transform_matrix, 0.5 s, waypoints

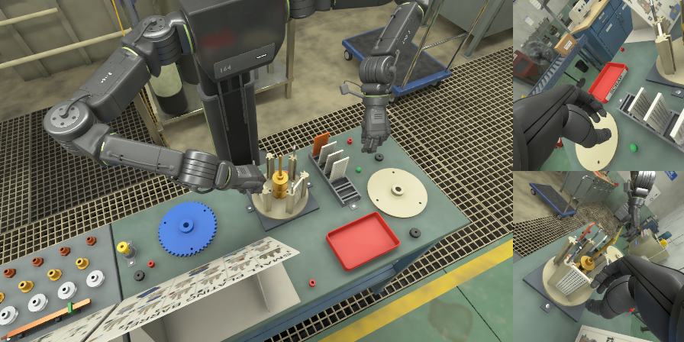R 457 -153 170, 0 4 -100, 1 100 4, 17, tips 13 24 104, 20 54 106, 5 54 105, -8 34 55, -18 33 50. L 474 199 154, -1 1 -100, -91 40 1, 17, tips 13 -24 104, 20 -55 105, 5 -54 105, -8 -34 55, -17 -32 50. Base. Camera 837 -281 824, -53 21 -82, 44 90 -6
right matrix: -1.000 0.014 -0.003 0.457 0.014 0.999 0.038 -0.153 0.003 0.038 -0.999 0.170; gripper: 0.017; thumb: 0.013 0.024 0.104; index: 0.020 0.054 0.106; middle: 0.005 0.054 0.105; ring: -0.008 0.034 0.055; little: -0.018 0.033 0.050
left matrix: -0.405 -0.914 -0.008 0.474 -0.914 0.405 0.011 0.199 -0.006 0.012 -1.000 0.154; gripper: 0.017; thumb: 0.013 -0.024 0.104; index: 0.020 -0.055 0.105; middle: 0.005 -0.054 0.105; ring: -0.008 -0.034 0.055; little: -0.017 -0.032 0.050
base: 0.000 0.000 0.000

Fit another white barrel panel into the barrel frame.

right matrix: -1.000 0.014 -0.002 0.416 0.014 0.999 0.036 -0.197 0.003 0.036 -0.999 0.154; index: 0.020 0.055 0.106; ring: -0.008 0.034 0.056
left matrix: -0.071 -0.997 -0.002 0.467 -0.997 0.071 0.001 0.133 -0.001 0.002 -1.000 0.157
